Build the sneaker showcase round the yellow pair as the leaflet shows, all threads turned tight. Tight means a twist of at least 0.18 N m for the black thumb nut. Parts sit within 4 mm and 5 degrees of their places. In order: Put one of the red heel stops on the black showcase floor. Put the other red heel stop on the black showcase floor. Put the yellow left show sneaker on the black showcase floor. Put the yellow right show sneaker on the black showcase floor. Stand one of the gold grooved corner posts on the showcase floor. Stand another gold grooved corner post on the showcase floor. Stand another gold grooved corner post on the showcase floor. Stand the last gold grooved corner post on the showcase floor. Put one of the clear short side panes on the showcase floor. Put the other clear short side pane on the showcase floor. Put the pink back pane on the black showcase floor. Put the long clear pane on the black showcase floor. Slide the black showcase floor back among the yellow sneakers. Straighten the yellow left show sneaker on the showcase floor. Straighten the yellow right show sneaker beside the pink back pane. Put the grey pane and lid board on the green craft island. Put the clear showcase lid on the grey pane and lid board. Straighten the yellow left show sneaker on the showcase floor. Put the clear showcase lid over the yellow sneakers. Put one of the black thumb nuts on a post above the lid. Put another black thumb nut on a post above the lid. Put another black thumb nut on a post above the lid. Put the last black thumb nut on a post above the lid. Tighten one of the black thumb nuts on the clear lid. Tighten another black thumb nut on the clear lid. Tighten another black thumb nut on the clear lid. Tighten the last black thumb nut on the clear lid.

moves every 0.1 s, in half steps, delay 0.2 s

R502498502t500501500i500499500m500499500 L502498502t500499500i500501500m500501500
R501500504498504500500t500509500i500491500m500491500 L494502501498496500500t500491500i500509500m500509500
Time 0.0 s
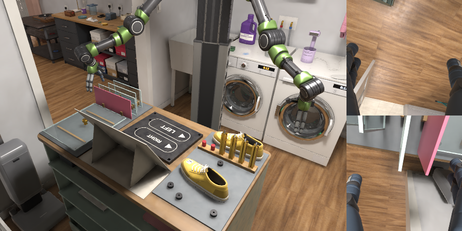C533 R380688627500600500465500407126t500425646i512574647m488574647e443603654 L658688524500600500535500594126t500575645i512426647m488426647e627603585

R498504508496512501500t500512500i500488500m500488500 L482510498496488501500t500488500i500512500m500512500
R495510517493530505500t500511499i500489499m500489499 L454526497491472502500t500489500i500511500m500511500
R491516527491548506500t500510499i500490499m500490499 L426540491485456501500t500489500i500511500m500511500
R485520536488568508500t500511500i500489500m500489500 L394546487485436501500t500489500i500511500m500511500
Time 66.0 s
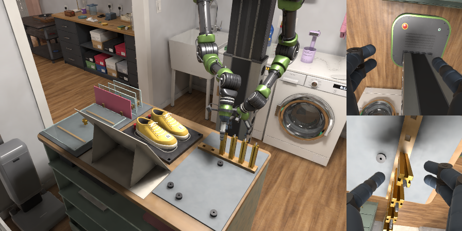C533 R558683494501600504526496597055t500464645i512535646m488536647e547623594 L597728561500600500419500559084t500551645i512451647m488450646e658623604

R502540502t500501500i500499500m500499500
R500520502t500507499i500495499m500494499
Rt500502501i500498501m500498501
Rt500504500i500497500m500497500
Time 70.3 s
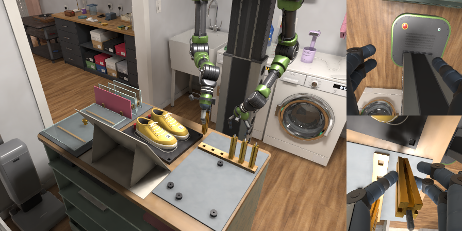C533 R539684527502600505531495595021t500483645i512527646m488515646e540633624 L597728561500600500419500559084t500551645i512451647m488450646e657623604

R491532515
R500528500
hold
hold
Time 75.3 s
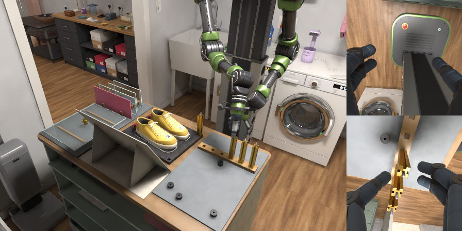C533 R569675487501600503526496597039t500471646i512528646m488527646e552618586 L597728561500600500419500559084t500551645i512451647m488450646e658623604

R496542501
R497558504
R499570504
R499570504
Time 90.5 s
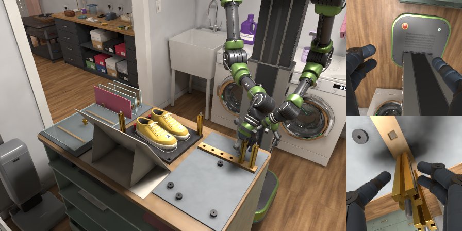C533 R581694478503600502584497554039t500471646i512527646m488527646e579624570 L630728537500600500419500559084t500551645i512451647m488450646e690623580

hold
hold
R499500504
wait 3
Rt500509500i500493501
Rt500510500i500490498
Rt500510500i500489498
Rt500505500i500489497
Ri500491498
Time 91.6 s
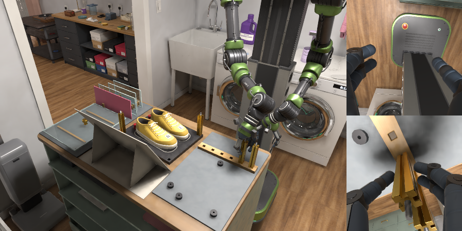C533 R581694478503600502584497554027t500479646i512520646m488527646e579624570 L630728537500600500419500559084t500551645i512451647m488450646e690623580

Ri500491498
Rt500503499i500490497
Rt500505498
Rt500507497
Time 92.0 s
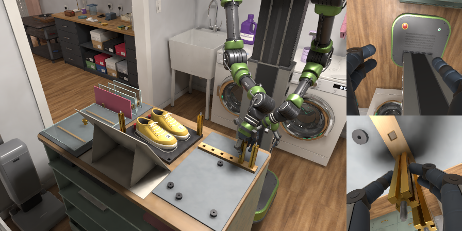C533 R581694478503600502584497554023t500481646i512514645m488527646e579624570 L630728537500600500419500559084t500551645i512451647m488450646e690623580

Rt500509497
Rt500510497
hold
hold
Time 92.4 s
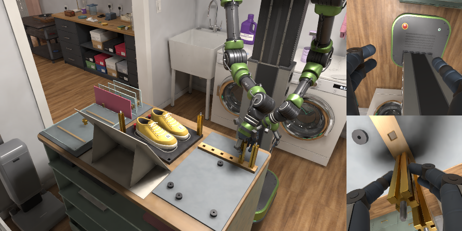C533 R581694478503600502584497554022t500482646i512514645m488527646e579624570 L630728537500600500419500559084t500551645i512451647m488450646e690623580

R500496502
R500492502
R502480500
R502468502
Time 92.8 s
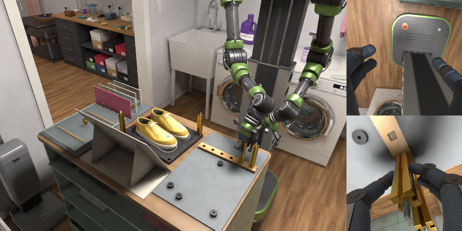C533 R581694478503600502584497554021t500483645i512515645m488527646e579624570 L630728537500600500419500559084t500551645i512451647m488450646e690623580

R493454507
R475450513
R438462516500500498500
R403480517
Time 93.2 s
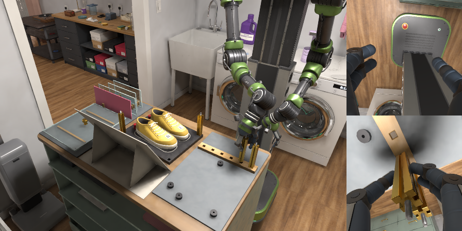C533 R581689478503600502584497554021t500483645i512515645m488527646e579624571 L630728537500600500419500559084t500551645i512451647m488450646e690623580

R373492515500502498500
R359498513
R351496509500504500500
R349496509
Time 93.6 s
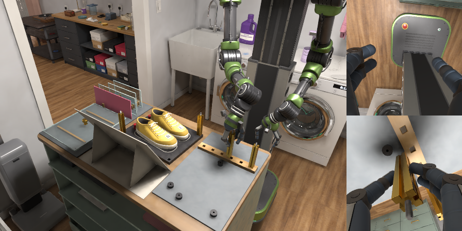C533 R563685481504600502584495554021t500483645i512515645m488527646e574626575 L630728537500600500419500559084t500551645i512451647m488450646e690623580

R349496509500504500500
R351496509
R351494509500504500500
R351496509
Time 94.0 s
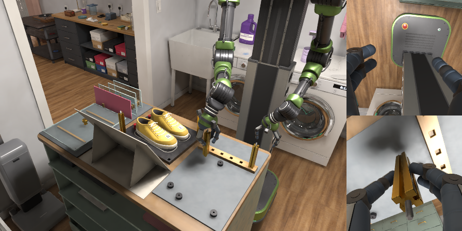C533 R536684482505600502585495552021t500483645i512515645m488527646e566626575 L630728537500600500419500559084t500551645i512451647m488450646e690623580

R356494508500504502500
R364498509500504500500
R386504508
R413512507
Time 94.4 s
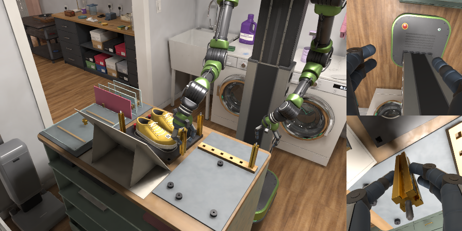C533 R510684483505600503586494550021t500483645i512515645m488527646e556623571 L630728537500600500419500559084t500551645i512451647m488450646e690622580

R454526505
R485532503
R504524503
R506512501
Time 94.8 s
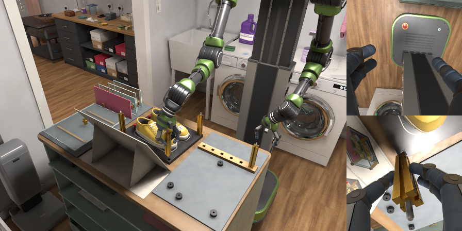C533 R496687484506600503587494549021t500483645i512515645m488527646e548619567 L629728537500600500419500559084t500551645i512451647m488450646e690622580

hold
hold
hold
R502498502500508502500
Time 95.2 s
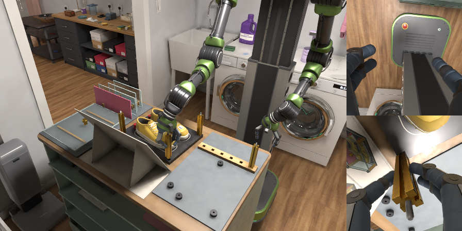C533 R496690484505600503587494549021t500483645i512515645m488527646e548619567 L630728537500600500419500559084t500551645i512451647m488450646e690622580

R502500502500516502500
R504500503500516500500
R504500503500512500500
R504502503
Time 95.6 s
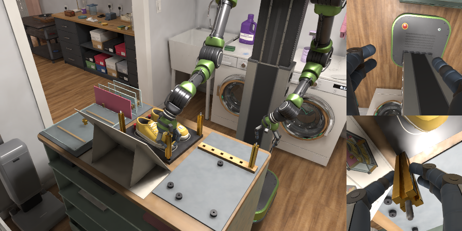C533 R496690484505600502589495544021t500483645i512515645m488527646e549619566 L629728537500600500419500559084t500551645i512451647m488450646e690622580

R502506502
R502510502
R500512502
R502514502
